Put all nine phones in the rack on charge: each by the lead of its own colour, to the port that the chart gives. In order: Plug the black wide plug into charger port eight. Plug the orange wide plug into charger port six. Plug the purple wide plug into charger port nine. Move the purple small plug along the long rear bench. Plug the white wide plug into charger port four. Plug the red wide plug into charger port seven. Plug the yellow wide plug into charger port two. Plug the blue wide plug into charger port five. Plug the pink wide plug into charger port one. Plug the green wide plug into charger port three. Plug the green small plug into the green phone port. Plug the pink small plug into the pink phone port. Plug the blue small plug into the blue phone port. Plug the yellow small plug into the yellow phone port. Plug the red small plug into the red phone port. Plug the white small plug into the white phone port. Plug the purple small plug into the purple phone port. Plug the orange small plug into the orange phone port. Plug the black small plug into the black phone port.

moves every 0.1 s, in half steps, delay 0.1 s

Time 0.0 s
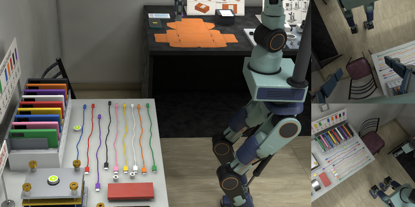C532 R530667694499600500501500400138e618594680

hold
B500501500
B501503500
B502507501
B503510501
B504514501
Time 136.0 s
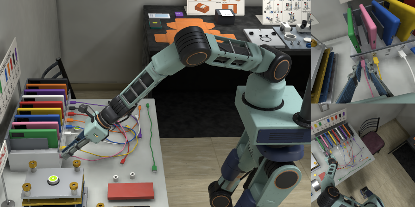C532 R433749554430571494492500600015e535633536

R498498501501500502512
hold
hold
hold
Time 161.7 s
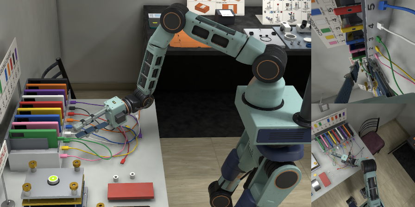C532 R444734568422523442516597517032e526634607

R518500515525510476500
R516498515524510474500
R516500515524508474500
R514502516524510474500
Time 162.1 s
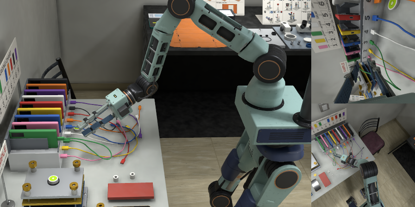C532 R448734571424544452532590530032e530622601

R515502518524510474500
R515502518524510472500
R518502519524510472500
R518504519524510472500
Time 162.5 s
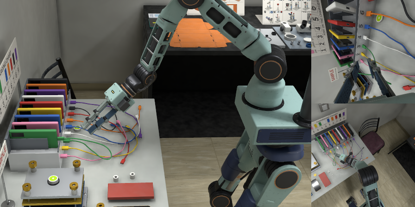C532 R451735575432565467551575542032e536610593

R518506521523510470500
R518506521521510471500
R520508527521510471500
R523508532521512471500
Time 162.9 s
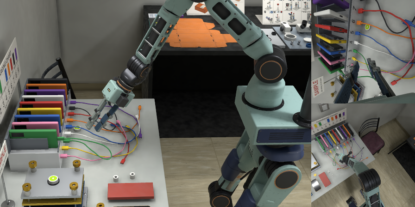C532 R455736579446583484569554548032e541604591

R526502542523514475500
R533502543521514477500e506506538
R539506541523514481500e502498499
R543508546525514487500
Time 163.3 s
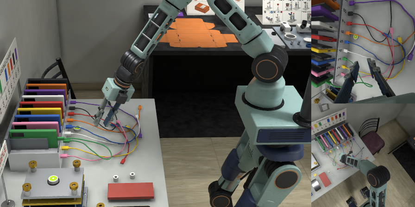C532 R462736588461592503582533548032e543605604

R544506543530516493500
R541504540532516499500
R536504534535514502500
R530506529536512504500
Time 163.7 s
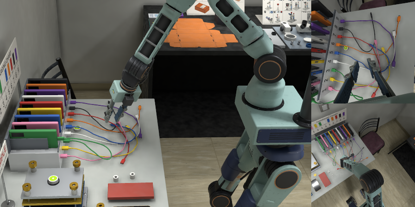C532 R470737597466590527588520544032e543602593

R524506523536512504500
R520510520535512502500
R515516518536512499500
R510522515533510498500
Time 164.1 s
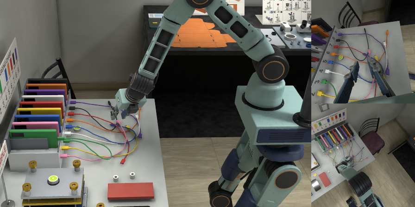C532 R476739603468577555591509540032e537608576

R507526512532510499500
R504530511529510498500
R503526508521506499500
R501514504510502498500
